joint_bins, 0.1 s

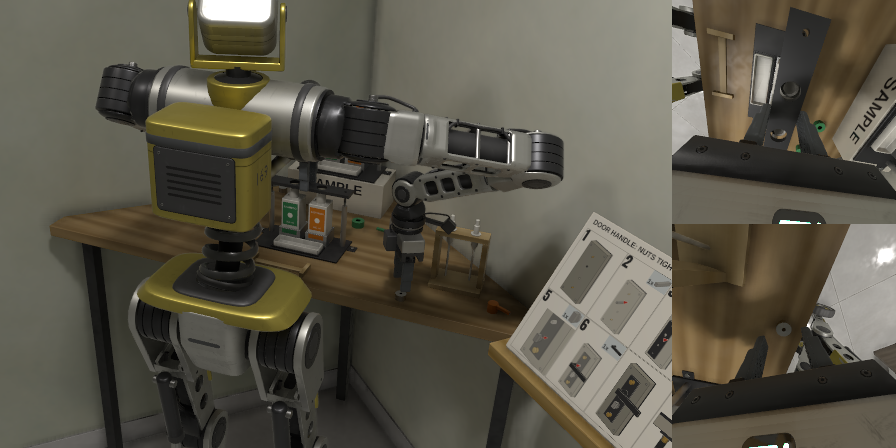R joints 71 67 -113 126 57 -63 -49, 283 -258 50, 0 0 -100, -88 -47 0, 48. L joints 59 11 -64 84 57 -103 -30, 456 19 153, 0 0 -100, 100 -4 0, 37. Torso joints 475. Base. Camera -1036 -500 848, 85 26 -45, 31 -95 5

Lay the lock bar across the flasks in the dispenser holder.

128 128 128 128 128 128 128 111 127 128 128 128 127 129 128 0 128 128 128 128
